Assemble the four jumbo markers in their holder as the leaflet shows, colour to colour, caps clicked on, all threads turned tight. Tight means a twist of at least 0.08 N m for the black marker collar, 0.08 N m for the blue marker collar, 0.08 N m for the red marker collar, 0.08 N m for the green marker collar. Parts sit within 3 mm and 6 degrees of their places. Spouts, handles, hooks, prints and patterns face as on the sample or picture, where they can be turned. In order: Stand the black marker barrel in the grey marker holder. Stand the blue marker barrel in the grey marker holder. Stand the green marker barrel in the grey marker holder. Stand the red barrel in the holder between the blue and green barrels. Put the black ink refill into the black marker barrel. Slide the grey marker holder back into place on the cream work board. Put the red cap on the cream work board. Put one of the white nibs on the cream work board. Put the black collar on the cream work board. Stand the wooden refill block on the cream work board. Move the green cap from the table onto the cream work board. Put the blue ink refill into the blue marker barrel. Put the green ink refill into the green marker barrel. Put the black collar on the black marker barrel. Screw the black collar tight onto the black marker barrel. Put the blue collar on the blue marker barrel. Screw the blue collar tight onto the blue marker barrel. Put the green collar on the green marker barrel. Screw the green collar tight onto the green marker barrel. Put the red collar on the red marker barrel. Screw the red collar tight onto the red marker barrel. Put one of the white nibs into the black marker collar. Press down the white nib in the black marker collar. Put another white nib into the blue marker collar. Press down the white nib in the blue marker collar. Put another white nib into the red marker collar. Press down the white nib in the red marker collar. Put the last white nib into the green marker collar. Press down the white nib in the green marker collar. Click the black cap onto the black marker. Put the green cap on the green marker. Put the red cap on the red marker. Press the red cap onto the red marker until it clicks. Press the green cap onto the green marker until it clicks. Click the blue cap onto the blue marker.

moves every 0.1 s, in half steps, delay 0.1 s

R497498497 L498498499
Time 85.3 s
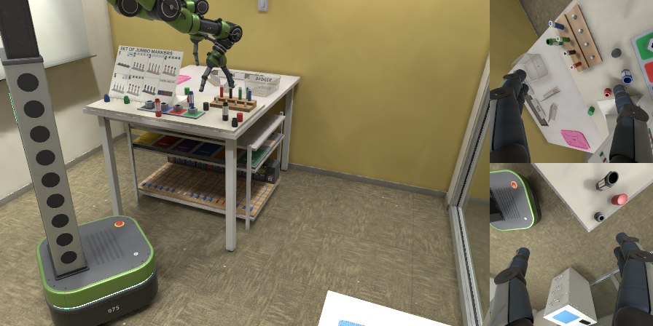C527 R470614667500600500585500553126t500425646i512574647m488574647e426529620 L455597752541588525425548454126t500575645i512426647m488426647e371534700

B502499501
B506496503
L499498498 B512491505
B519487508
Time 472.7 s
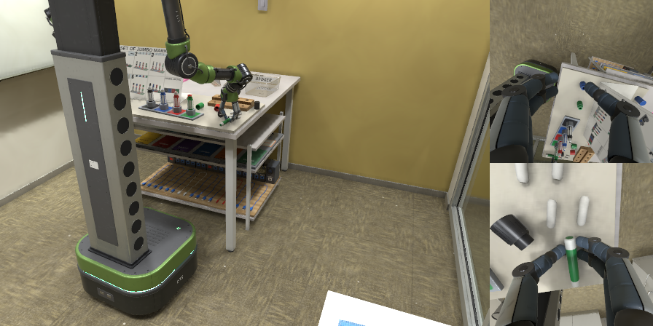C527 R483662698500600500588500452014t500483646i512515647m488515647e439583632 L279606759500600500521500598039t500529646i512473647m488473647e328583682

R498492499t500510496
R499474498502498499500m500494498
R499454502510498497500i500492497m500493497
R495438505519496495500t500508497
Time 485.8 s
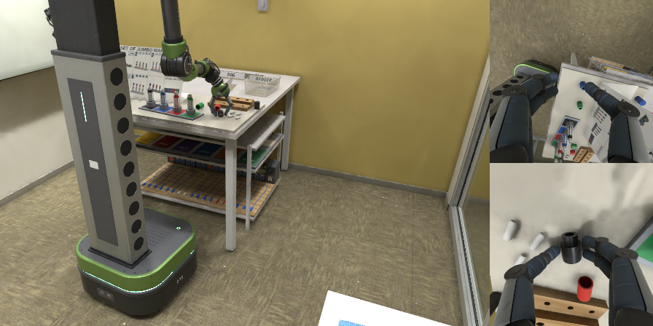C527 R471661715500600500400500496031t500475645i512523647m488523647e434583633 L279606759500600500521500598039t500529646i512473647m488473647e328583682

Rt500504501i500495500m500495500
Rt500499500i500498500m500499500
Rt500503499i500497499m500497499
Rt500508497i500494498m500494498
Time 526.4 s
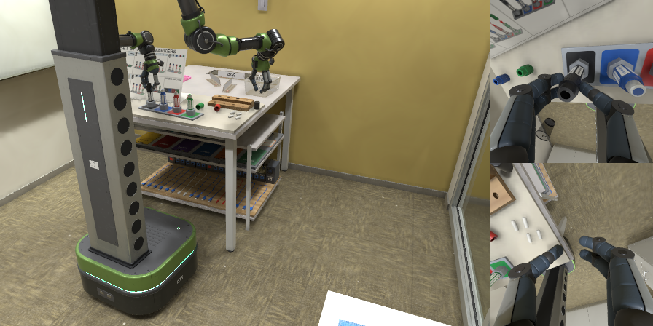C527 R518623693500600500575500433024t500479645i512520647m488520647e457560639 L378638744482597517571525434022t500520645i512481647m488480646e332564673

L493500496500642500500
L493500498500640500500
L493500498498640501500
L494500500498640501500
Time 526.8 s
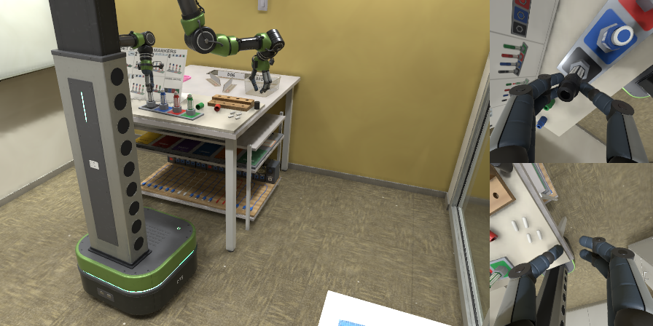C527 R518623694500600500575500433024t500479645i512520647m488520647e457560639 L378638744500597525501525403022t500520645i512481647m488480646e333564674

L494500502498640501500
L494498502500640500500
L495498504500640500500
L495498504500642500500
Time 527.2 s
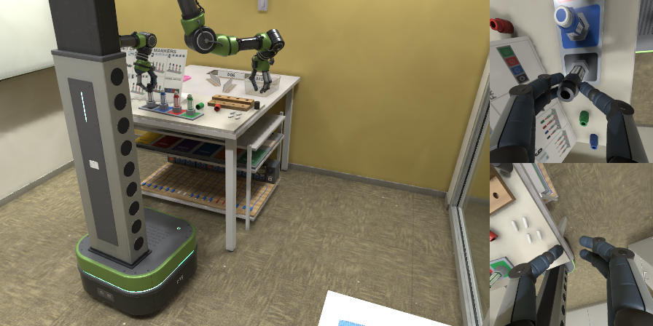C527 R518623694500600500575500433024t500479645i512520647m488520647e457560639 L377638744518597517432525431022t500520645i512481647m488480646e333564675

L495500504501642502500
L497500503501642502500
L499500502502640501500
L499500502500640500500
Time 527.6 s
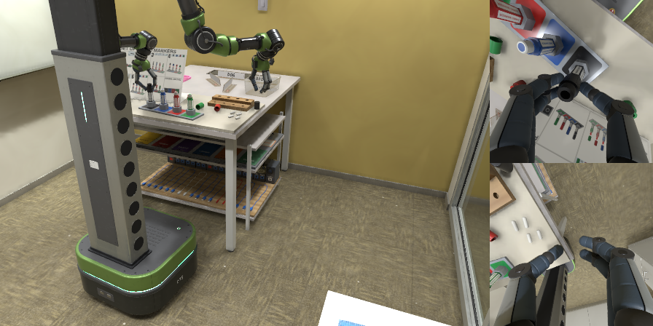C527 R518623694500600500575500433024t500479645i512520647m488520647e457560639 L377638745525597499403525501022t500520645i512481647m488480646e332564674

L501500502500640500500
L501500504500640500500
L501500504502642499500
L503500503502638499500
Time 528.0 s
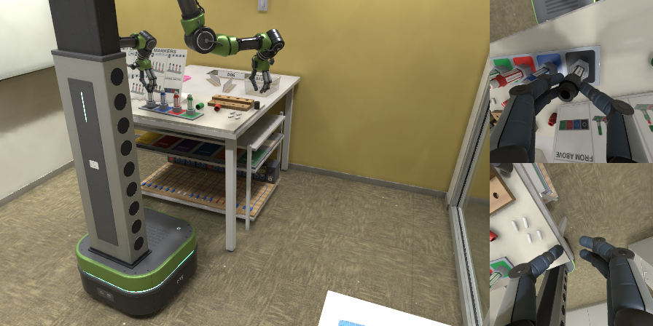C527 R518623694500600499575500433024t500479645i512520647m488520647e457560639 L377638745517597481433525570022t500520645i512481647m488480646e331564673

L502498501502620499500
L502498501502596499500
L500498500502560499500
Li500510496m500507498
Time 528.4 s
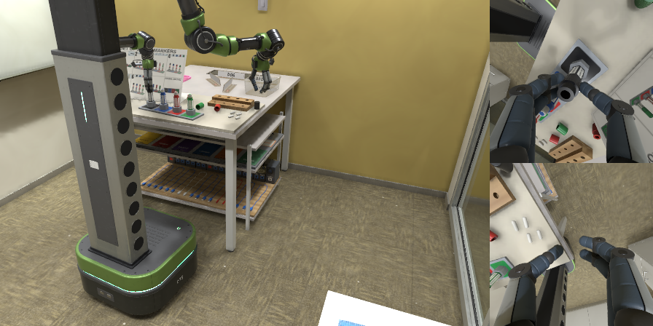C527 R518623694500600499575500433024t500479645i512520647m488520647e457560639 L378638745501597475493525597022t500520645i512481647m488481646e331564671

hold
hold
L496500499
hold
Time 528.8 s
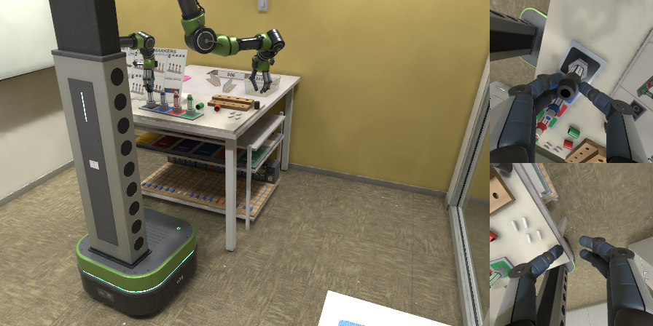C527 R519623693500600500575500433024t500479645i512520647m488520647e457560639 L378638745498597476506524597022t500519645i512479647m488482646e330564671

Lt500496499i500506498m500503499
L495498497t500501500i500501500m500501500
L495488497t500502500i500499500m500498500
L495474497t500503500i500498500m500497500
L496456499t500503500i500496500m500496500
L498440499t500508500i500492500m500492500
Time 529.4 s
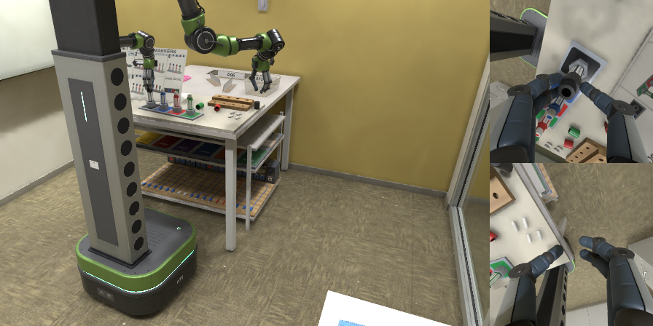C527 R519623694500600499575500433024t500479645i512520647m488520647e457560639 L378637745498597476506524597026t500522645i512478647m488480646e330564671

L482438503502494499500t500511500i500490499m500488500
L456444512506482500500
L423462521510472499500t500506500
L394482531511468501500i500498500m500497500
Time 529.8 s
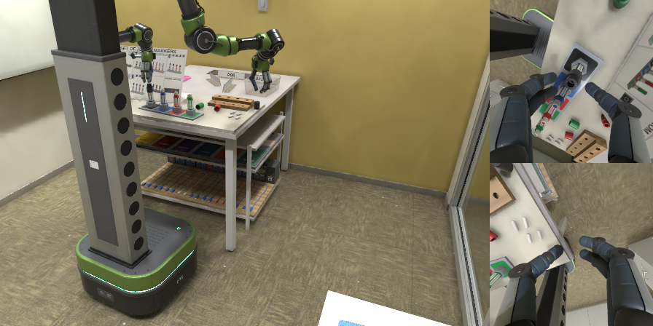C527 R518623694500600500575500433024t500479645i512520647m488520647e457560639 L375627746499597477503523597045t500531645i512469646m488470646e329564669

L378498538513468501500
L370510540511470503500
L368520540511472503500
L368528540511474503500
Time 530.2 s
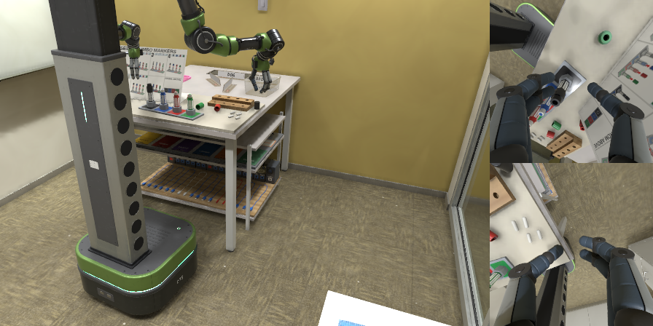C527 R518623693500600500575500433024t500479645i512520647m488520647e457560639 L358626752503599484486517598049t500534645i512467646m488467646e329563663

L370534540511474503500
L372538539512474505500
L374544539510474506500
L376552538510472506500
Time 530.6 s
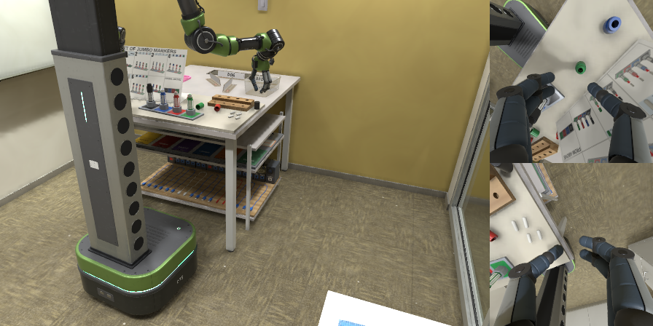C527 R518623694500600500575500433024t500479645i512520647m488520647e457560639 L337631760504599490471511595049t500534645i512467646m488467646e332564663

L385562536510472506500
L396572531510472508500
L420574524510476508500
L446568515508480506500
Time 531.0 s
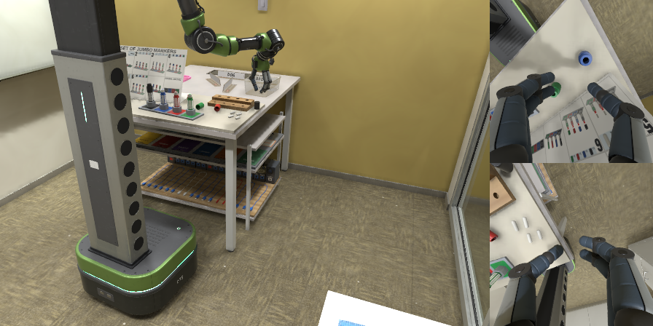C527 R518623694500600500575500433024t500479645i512520647m488520647e457560639 L318640766503600495456505590050t500534645i512467646m488467646e334564669

L473552507505486505500
L488530503
hold
hold
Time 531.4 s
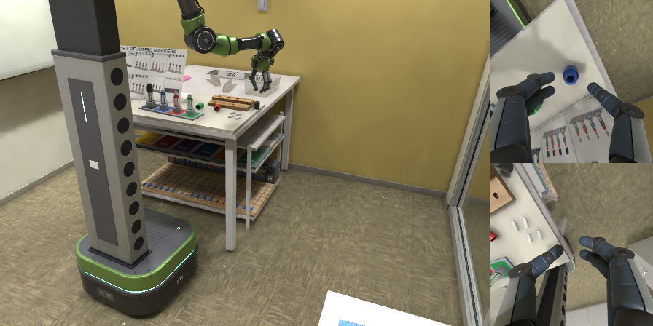C527 R518623694500600499575500433024t500479645i512520647m488520647e457560639 L311650769500600499448501585050t500534645i512467646m488467646e334564674

hold
hold
hold
L499516498t500496500i500505500m500504500
L499534498502500499500
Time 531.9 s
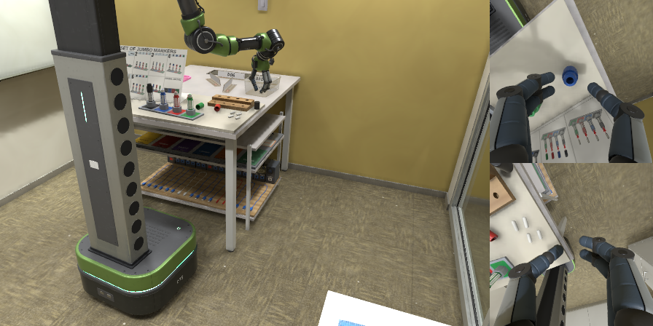C527 R518623694500600499575500433024t500479645i512520647m488520647e457560639 L311650769500600499448501585049t500534645i512467646m488467646e334564674

L499548498t500496500m500504500
L500550500t500496500i500505500m500504500
L500540500t500496500i500505500m500504500
L499530498t500496500i500505500m500504500
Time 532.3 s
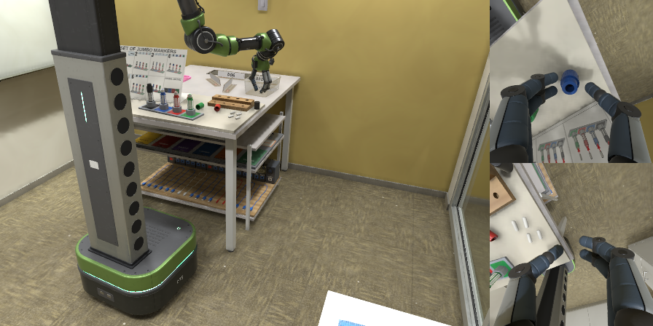C527 R518623694500600499575500433024t500479645i512520647m488520647e457560639 L311658769500600500448500585040t500529645i512473646m488472646e333564677

L499516498t500496500i500505500m500504500
Lt500496500i500505500m500504500
Lt500496500i500505500m500504500
Lt500496500i500505500m500504500
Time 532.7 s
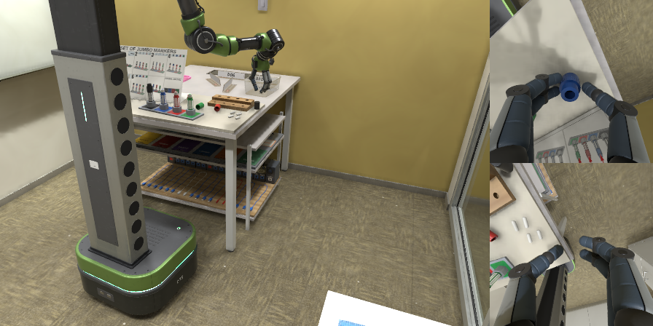C527 R518623694500600499575500433024t500479645i512520647m488520647e457560639 L311660769500600500448500585030t500524645i512479646m488476646e333564678

Lt500496500i500505500m500504500
Lt500499500i500502500m500504500
Lt500501500i500499500m500504500
L498496499m500504500
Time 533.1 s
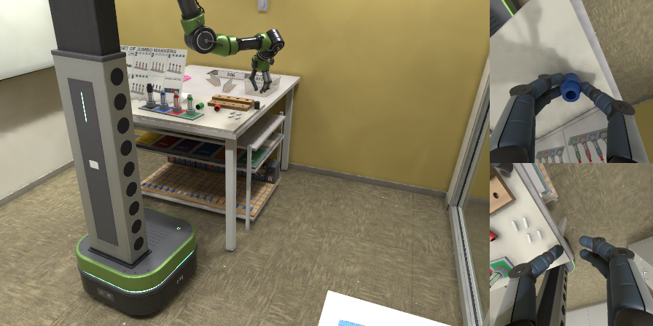C527 R518623694500600499575500433024t500479645i512520647m488520647e457560639 L311660769500600500448500585024t500522645i512481647m488480646e333564678

L499482498t500499500i500501500m500499500
L501464498500498500500t500494499i500505499m500501500
L512438492500494500500t500492498i500506498m500502499
L528416488500490500500t500495499i500505499
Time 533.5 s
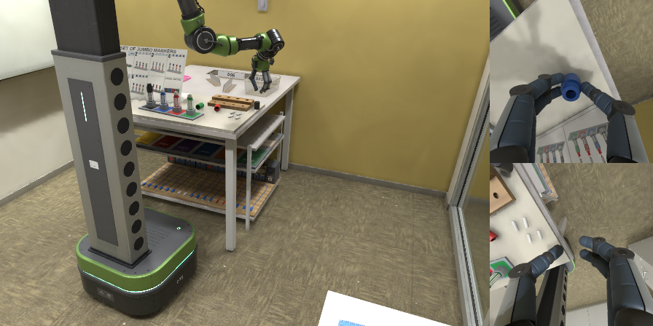C527 R518623694500600499575500433024t500479645i512520647m488520647e457560639 L311657769500600500447500585024t500522645i512481647m488481647e333564677

L552404477499486498500t500495498i500505498m500504498
L574402469499482498500t500494498i500506498m500505498
L593410462498480499500t500493498i500507498
L607420458498480499500t500492497i500508497m500506498
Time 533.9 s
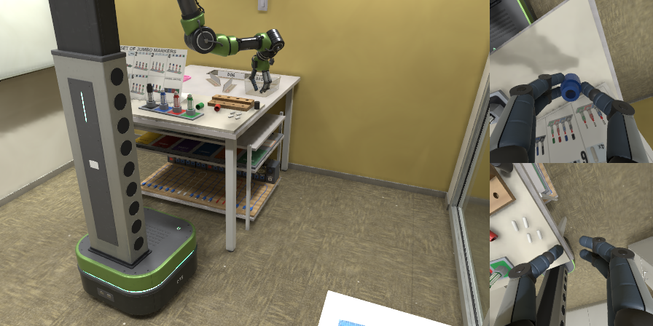C527 R518623694500600499575500433024t500479645i512520647m488520647e457560639 L320642765500600500441500580022t500521645i512482647m488482646e334564669

L614432454498482499500t500491497i500509497m500507498
L620444453499482498500
L624452452499482498500t500491497
L625460449499482498500
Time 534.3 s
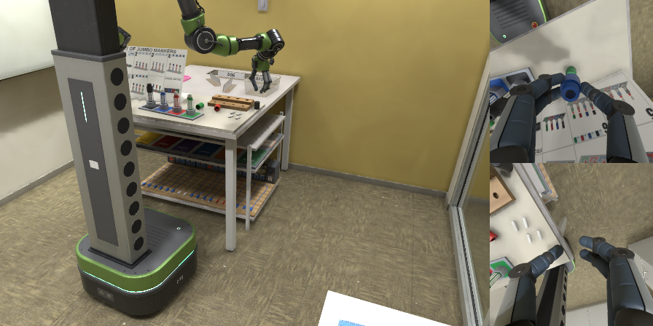C527 R518623694500600499575500433024t500479645i512520647m488520647e457560639 L339631758500600500432501574022t500520645i512482646m488482646e331563662

L627466449498482499500
L629472448498482499500
L631478449498482499500
L631484449498482499500
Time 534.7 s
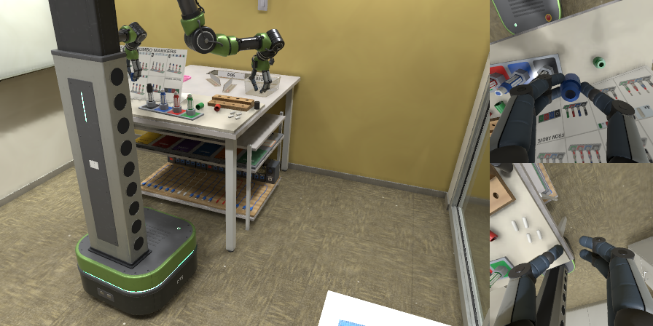C527 R518623694500600499575500433024t500479645i512520647m488520647e457560639 L360625749500600500425501566022t500520645i512482646m488482646e327563664

L633490449499482496500
L633498447497480497500
L627508450497480497500
L616520454498478499500
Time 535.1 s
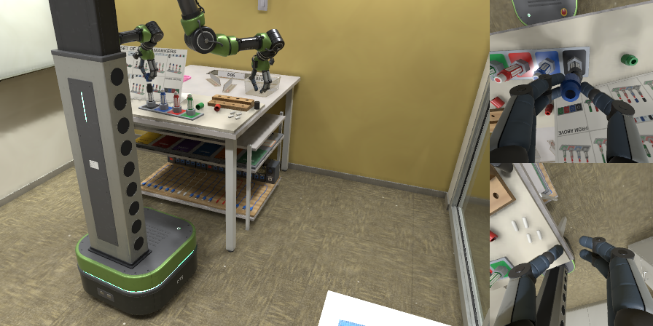C527 R518623694500600499575500433024t500479645i512520647m488520647e457560639 L381624741501600500418501558022t500520645i512482646m488482646e329564672

L588532465498480499500
L558538476499484498500
L528530488499490498500
L509518493
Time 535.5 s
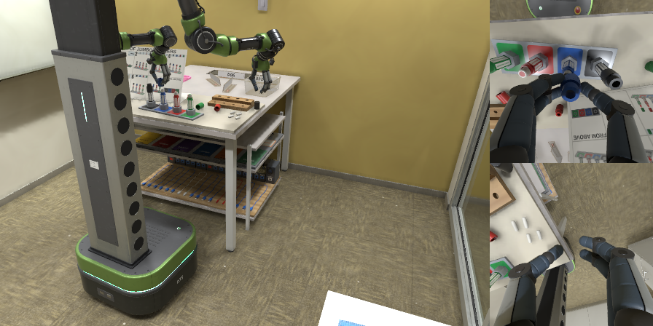C527 R519624694500600499575500433024t500479645i512520647m488520647e457560639 L395629735502600499413502549022t500520645i512482646m488482646e338564678

hold
hold
hold
L501504502494500502500
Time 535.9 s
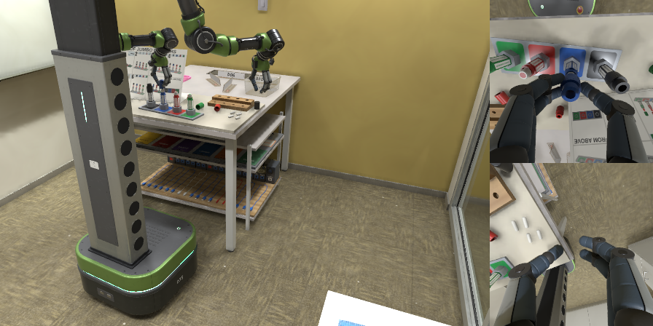C527 R518623693500600500575500433024t500479645i512520647m488520647e457560639 L396630735502600499412502548022t500520645i512482646m488482646e339564679

L501508502488500503500
L501516502
L500522500
L500526500
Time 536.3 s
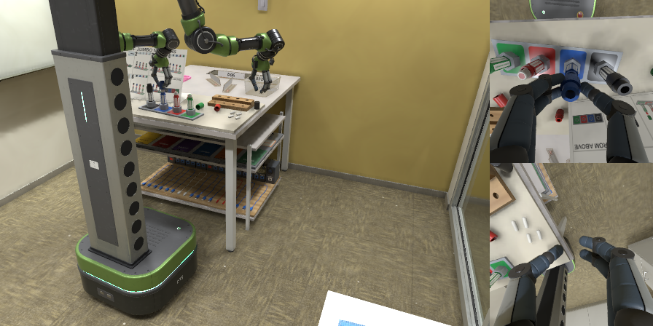C527 R519623694500600500575500433024t500479645i512520647m488520647e457560639 L396632735501600494412503547022t500520645i512482646m488482646e341564681

L498524499
L498520499
L498516499500504500500
L498510499500524500500
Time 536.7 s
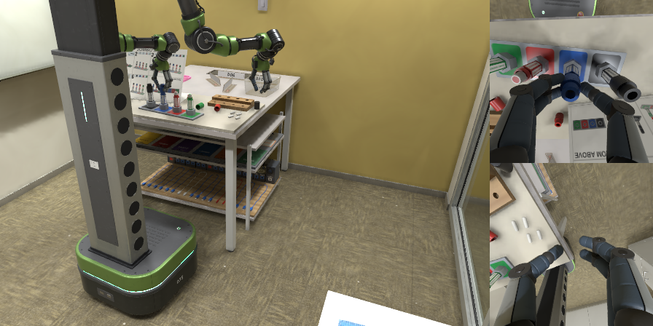C527 R518623693500600500575500433024t500479645i512520647m488520647e457560639 L396636735501600494412503547022t500520645i512482646m488482646e342564681

L500506500500548500500
L499502498500578500500
L499502498500600500500
L500502500500614500500
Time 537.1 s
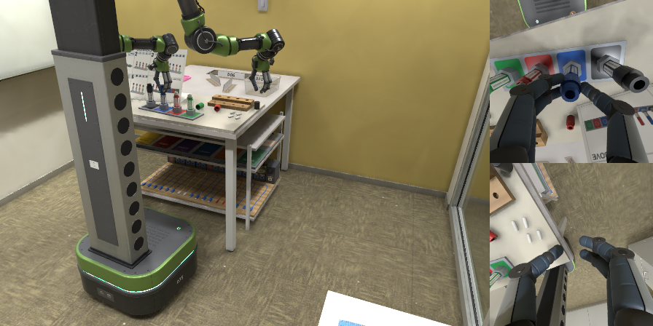C527 R518623693500600500575500433024t500479645i512520647m488520647e457560639 L397637735499600494429504570021t500520645i512482646m488482646e340564680

L498502501500620500500
L499502498502622499500
L499502498501622498500
L499502498501622498500
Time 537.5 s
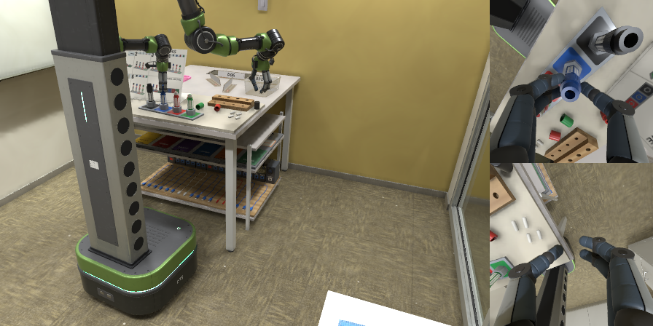C527 R518623693500600500575500433024t500479645i512520647m488520647e457560639 L397637735495600495488504599021t500520645i512482646m488482646e332564675

L499502498501620498500
L498502499501608498500
L498502499501588498500
L498502501501558498500
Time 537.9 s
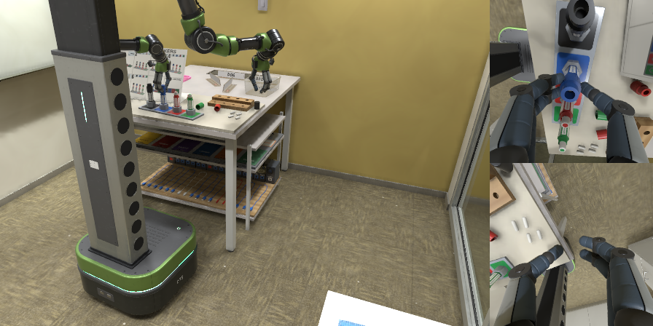C527 R518623693500600500575500433024t500479645i512520647m488520647e457560639 L397637734493600499550505586021t500520645i512482646m488482646e325564669

hold
hold
hold
hold
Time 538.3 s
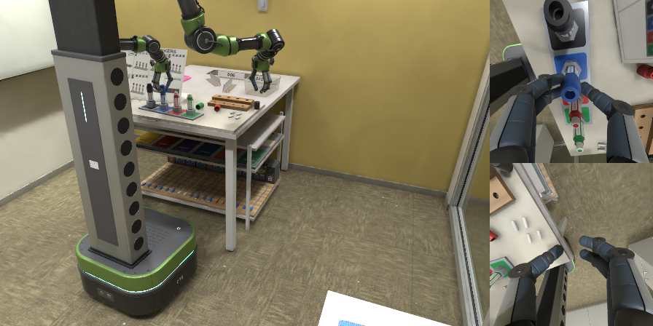C527 R518623693500600500575500433024t500479645i512520647m488520647e457560639 L397637735494600500565504576021t500520645i512482646m488482646e323563667

hold
Lt500496499i500505499m500504499
L498502499500498500500t500499500i500501500m500501500
L498502499500496500500t500502500i500498500m500498500
L498502499498490501500t500503500i500497500m500497500
L499500502489472505500t500504500i500496500m500496500
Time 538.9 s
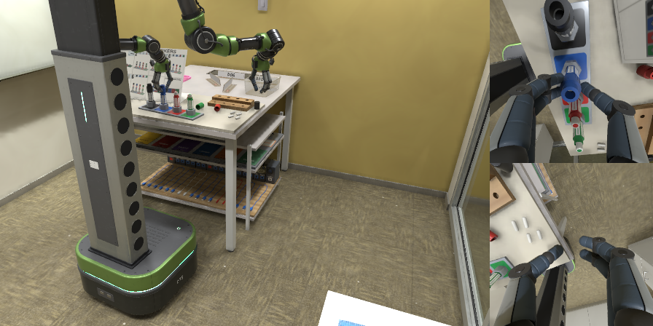C527 R518623693500600500575500433024t500479645i512520647m488520647e457560639 L397637735494600500564504577024t500522645i512480647m488481646e323563667

L499498504479448508500
L498494507469414507500t500501500i500497500
L495494505466386503500t500501500i500497500m500498500
L493494504473368499500i500498500
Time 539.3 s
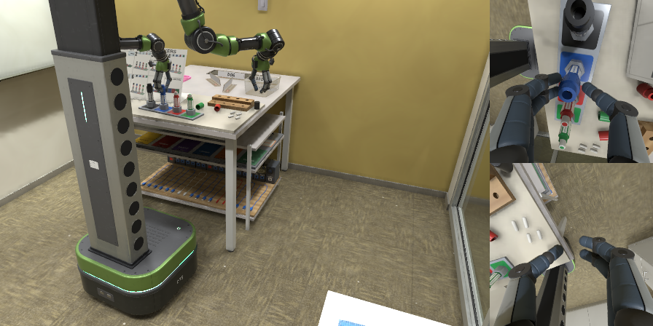C527 R518623694500600500575500433024t500479645i512520647m488520647e457560639 L397637735493599485536516592031t500525645i512477647m488477646e328564671

L492496502485362498500m500498501
L492496500496360499500
L491498498501360502500t500501501
L493498496501360502500
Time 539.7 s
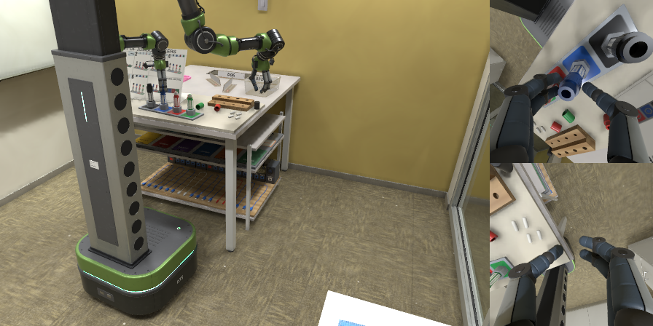C527 R518623694500600499575500433024t500479645i512520647m488520647e457560639 L396636735510597477463525589033t500525645i512475647m488475647e333564675

L493500496501360502500
L495500495501360502500
L496500495501360502500
L496498495500360500500
